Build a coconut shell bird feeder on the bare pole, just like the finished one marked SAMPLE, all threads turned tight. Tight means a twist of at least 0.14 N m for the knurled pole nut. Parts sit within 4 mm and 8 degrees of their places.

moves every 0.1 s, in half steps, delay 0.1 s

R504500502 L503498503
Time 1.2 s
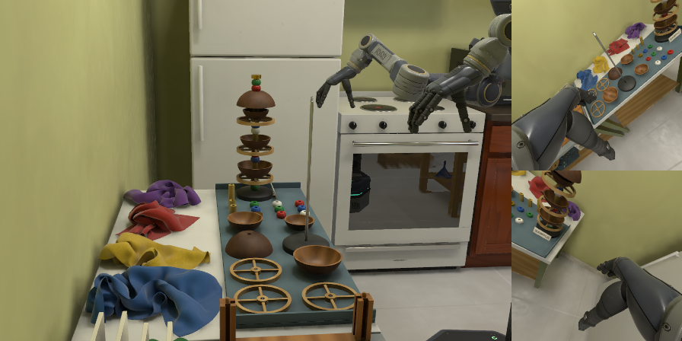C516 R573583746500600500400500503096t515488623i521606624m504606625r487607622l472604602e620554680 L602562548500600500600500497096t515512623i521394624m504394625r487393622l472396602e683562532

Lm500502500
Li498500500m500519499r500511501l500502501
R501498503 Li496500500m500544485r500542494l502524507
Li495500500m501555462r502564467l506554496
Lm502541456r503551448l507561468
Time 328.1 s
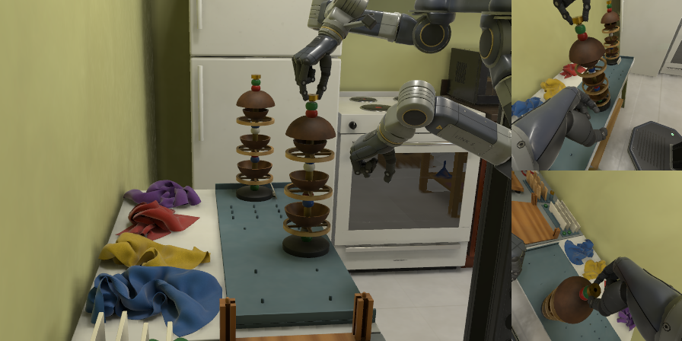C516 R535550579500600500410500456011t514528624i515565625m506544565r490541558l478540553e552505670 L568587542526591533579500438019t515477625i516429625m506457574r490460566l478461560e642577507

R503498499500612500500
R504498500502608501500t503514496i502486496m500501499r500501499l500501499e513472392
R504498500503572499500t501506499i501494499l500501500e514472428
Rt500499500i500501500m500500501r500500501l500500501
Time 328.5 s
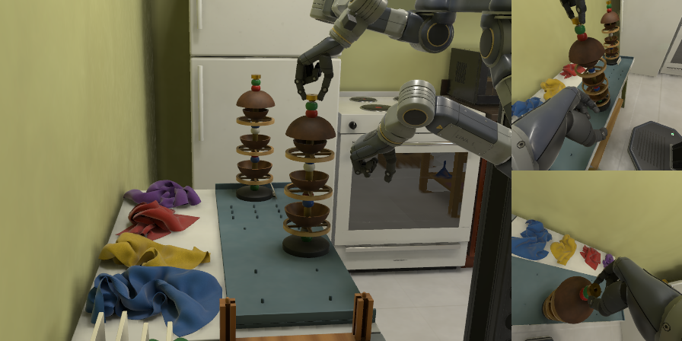C516 R535550579500600499406500535012t514528624i515565625m506544563r490542556l478541551e552497648 L568587542526591533579500438019t515477625i516429625m506457574r490460566l478461560e642577507

R504498502500500500500t501498500i500501500r500499501l500499501
R503498503500486500500t501497500i500502500
R503498503501456498500t501496500i500503500
R503500503501420498500e497494577
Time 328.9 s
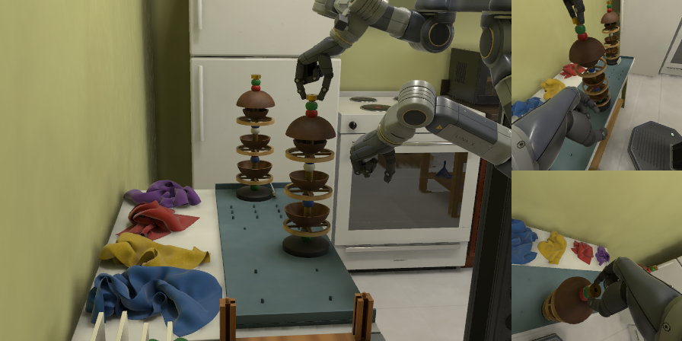C516 R535549579499600500409499542015t514526624i515568626m506544564r490542557l478541552e553495645 L568587542526591533579500438019t515477625i516429625m506457574r490460566l478461560e642577507

R503500503501398498500m500499502r500499502l501500501
R504498506498394499500i500501500m500499505l500500503e501520607
R504498506498396499500m500500506r500499506l500499503
R503500503498398499500t501499501i500501500m500500506e507546588
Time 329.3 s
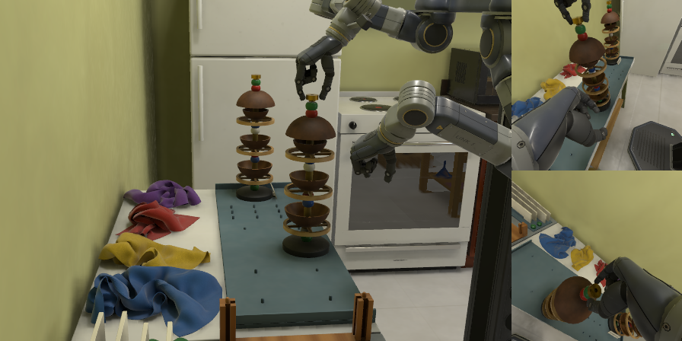C516 R535549579500600501403500475019t514523624i515570626m506543566r490541559l478541553e552496665 L568587542526591533579500438019t515477625i516429625m506457574r490460566l478461560e642577507

R502500501498402499500m500500505r500500503l500500502
R499498502498406499500t501500500m500500502r500500502l501500502
R499498502500410500500m500501502r500500502
R502500501500412500500l500500502e495556498
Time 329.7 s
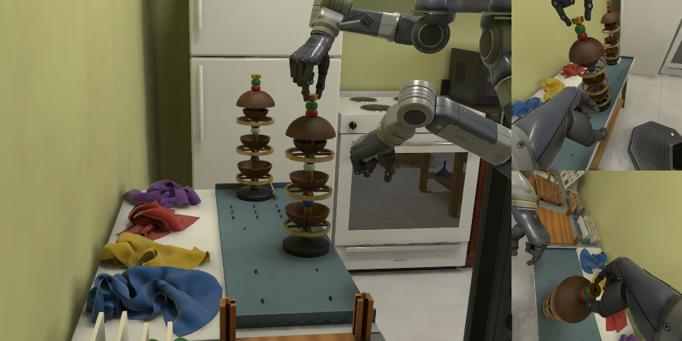C516 R535549579500600501445500416020t515522625i515572626m506543573r490540563l478540556e554507679 L568587542526591533579500438019t515477625i516429625m506457574r490460566l478461560e642577507

R502500501498410499500r500500502l500500502
R501500503498404499500
R501500503500402500500l501499502e485530439
R502500501500430500500
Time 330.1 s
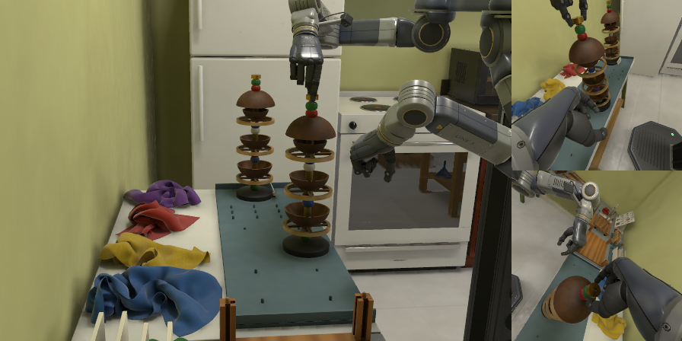C516 R534549579500600500510500401020t515522624i515572626m506544574r490540566l478540558e552519676 L568587542526591533579500438019t515477625i516429625m506457574r490460566l478461560e642577507

R504500500500468500500
R504498502499490502500
hold
hold
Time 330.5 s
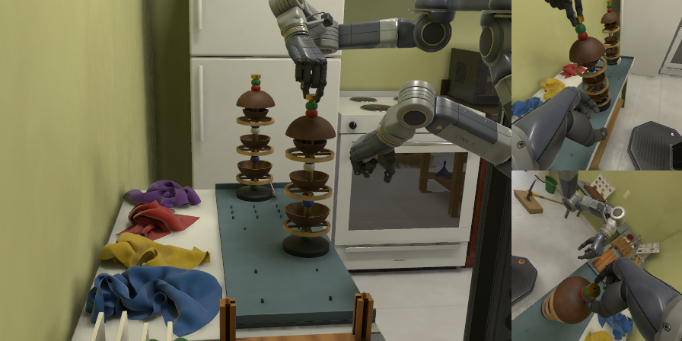C516 R534549579500600500542500409020t515522624i515572626m506544574r491540566l479539560e550521669 L568587542526591534579500438019t515477625i516429625m506457574r490460566l478461560e642577507

R503500503
Rt500503500i500495500
Rt500504500i500494500
R503500503500502500500t500504500i500494500
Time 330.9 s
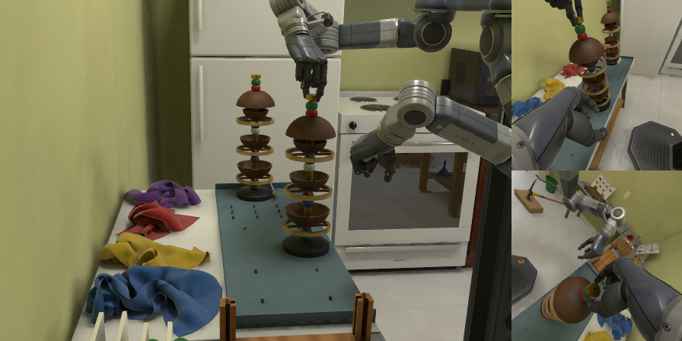C516 R534549579500600499542500409020t515523624i515571626m506544574r491540566l479539560e550521669 L568587542526591533579500438019t515477625i516429625m506457574r490460566l478461560e642577507

Rt500504500i500493500
R503500503500502500500t500504500i500498499
R503500503500504500500t501504499i501493498l500500499
R503500503500510500500t501510497i502487496m500500497r500500497l500500498
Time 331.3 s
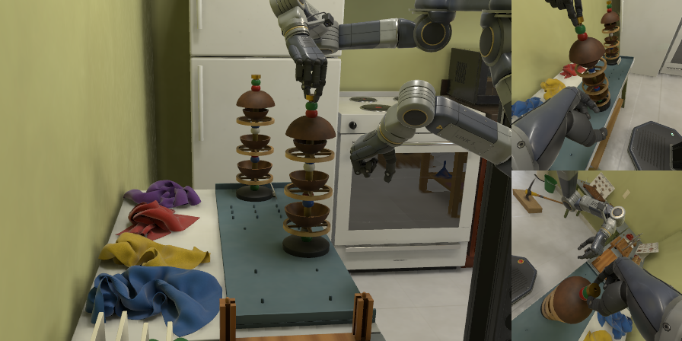C516 R535549579500600500541500409014t515526624i515566626m506544574r491540566l479539560e550521669 L568587542526591533579500438019t515477625i516429625m506457574r490460566l478461560e642577507

R501500503502544501500t502516495i503481494l501500497e506490531
R503498503502582501500m500500497e512470558
R503498503499596502500t502517496m500500497r500500497l501500497
R503498503497592501500m500500497
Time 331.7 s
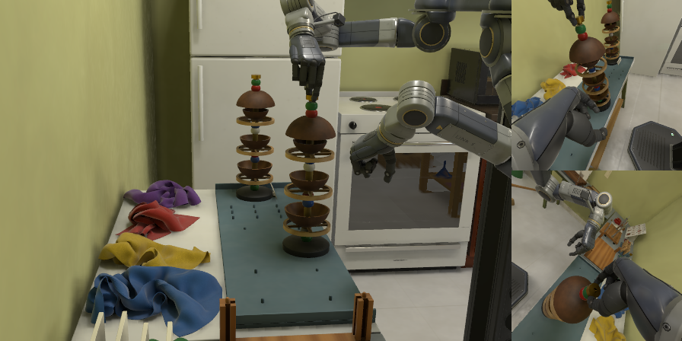C516 R534550579500600501509501400012t514527624i515564625m507544571r491540563l479539557e552518676 L568587542526591533579500438019t515477625i516429625m506457574r490460566l478461560e642577507

R503498503498590499500m500500497r499500497l500500498e510440517
R503498503500590500500m500500497r499500497l500500498e501454492
R505498502499588502500e490494467
R504498502499594502500t504516496m500500497r500501497l500501498
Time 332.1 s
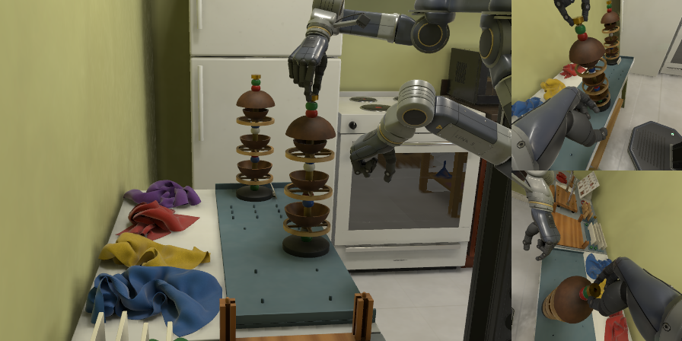C516 R534550579500600500445501417012t514528624i515565625m507544567r490540560l479539554e554507679 L568587542526591533579500438019t515477625i516429625m506457574r490460566l478461560e642577507

R504498502500602500500
R504498500502608501500m500500497l500501498e490458404
R504498500502610501500e497460387
R504498500502612501500t503516495m500501498r500501499l500501499e504468386
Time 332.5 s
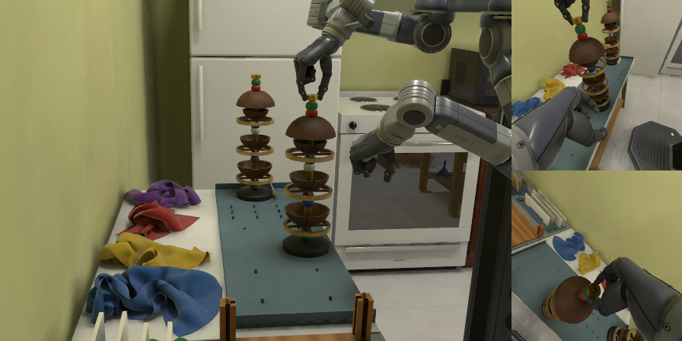C516 R534550579501600500403501476012t515527624i515565625m507544564r490541557l479540552e551503664 L568587542526591533579500438019t515477625i516429625m506457574r490460566l478461560e642577507

R505500498502610501500t503515496i503485496e515464391
R505498498502576501500t501507498i501493498m500500501e516470424
Rt501500500i499500500m500499501r500499501l500499500
R504498502500502500500t501498500i499501500
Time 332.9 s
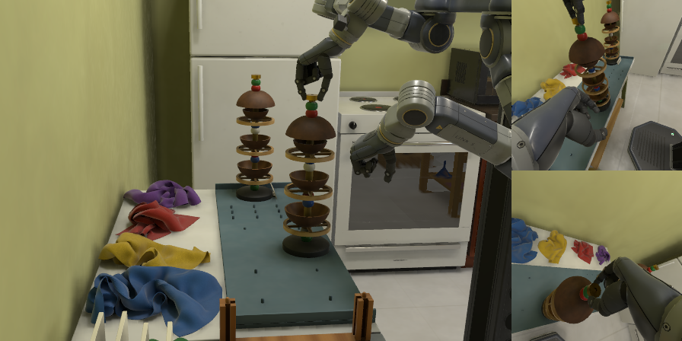C516 R535550579500600500412500547013t513528624i516565626m507545563r490541557l478541551e553496644 L568587542526591533579500438019t515477625i516429625m506457574r490460566l478461560e642577507

R503498503500488500500t501496500i500502499
R504498502500458500500t501495500i501503499
R504500502500422500500i501504500m500500504r500500502l500500503e496492573
R503498503500400500500i500503500m500500506r500500504l501499503
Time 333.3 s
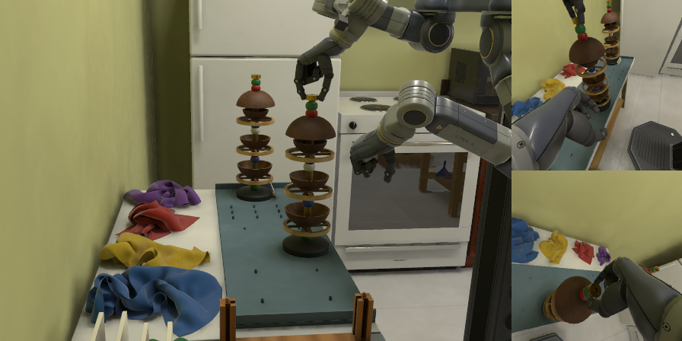C516 R535550579500600500407500536017t514524624i515569625m507544563r490540557l478540551e553495647 L568587542526591533579500438019t515477625i516429625m506457574r490460566l478461560e642577507

R502498505500394500500m500500506r500499504l501499506e500514605
R502498505500396500500m499500506r500501504
R502498505500398500500m499500505r500500504e505544592
R501498503498400499500l500500502e510538577
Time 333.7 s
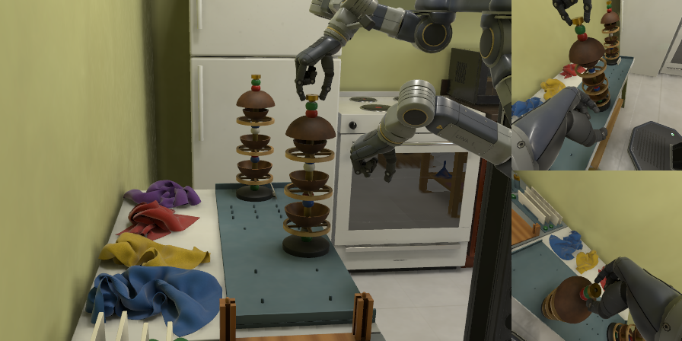C516 R535550579500600501408500462021t515522624i515572625m507544570r490540562l479539557e553497668 L568587542526591533579500438019t515477625i516429625m506457574r490460566l478461560e642577507

R500498500498406499500m500500502l500500502
R502498501498410499500r500500502
R501500503498412499500e496560509
R499498502498412499500
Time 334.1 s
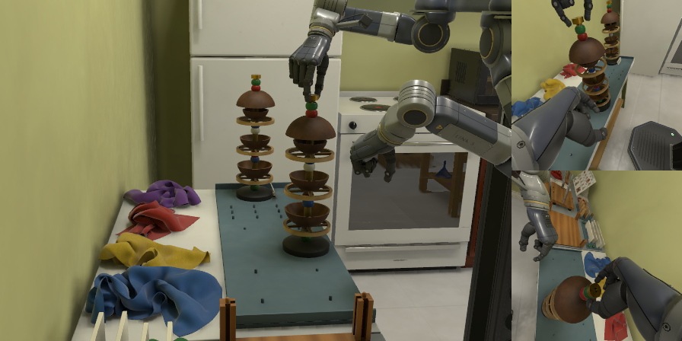C516 R535550579500600501455501411021t515522624i515572625m506543574r490540565l479539559e554508680 L568587542526591533579500438019t515477625i516429625m506457574r490460566l478461560e642577507

R500498500500408500500
R502500501500402500500
R504500502500426500500
R504500502500462500500
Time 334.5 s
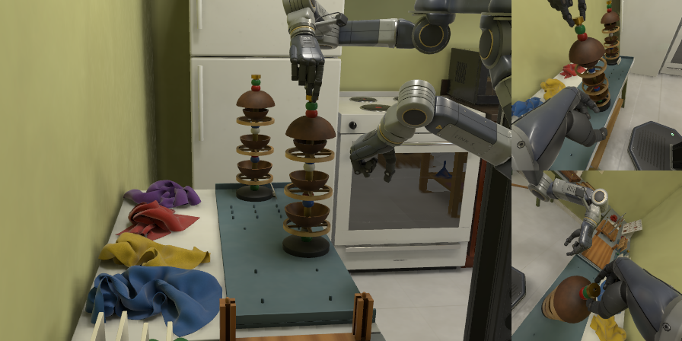C516 R534550579500600500522500403021t515522624i515572625m506543574r490540566l479539560e551519673 L568587542526591533579500438019t515477625i516429625m506457574r490460566l478461560e641578507

hold
R502498505499498502500
hold
R501498503500500500500
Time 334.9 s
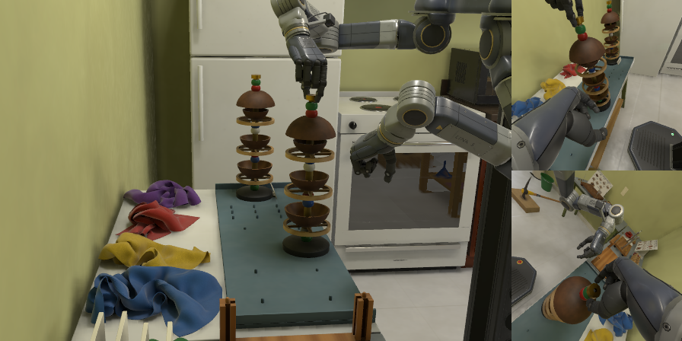C516 R535550579500600500539500408021t515522624i515572625m506543574r490540566l479539560e550520670 L568587542526591533579500438019t515477625i516429625m506457574r490460566l478461560e642578507

R502500501
Rt500501500
Rt500504500i500496500
R503498503500502500500
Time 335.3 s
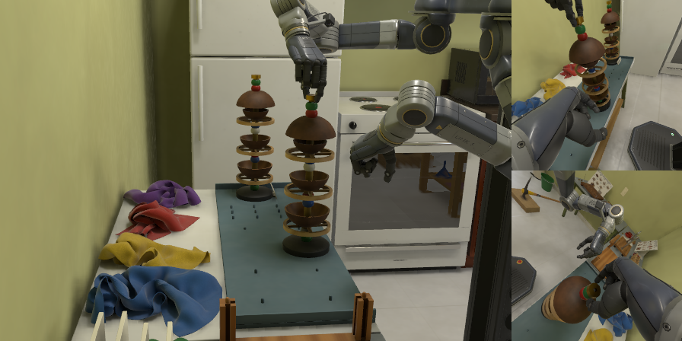C516 R534550579500600500539500408021t515522624i515572625m506543574r490540566l479539560e550520670 L568587542526591533579500438019t515477625i516429625m506457574r490460566l478461560e641578507

R502498505500504500500t500504500i500496500
R500498504499504502500t500503500i500496500
R501498503499504502500t500503500i500496500
R504498502500506500500t500503500i500496500
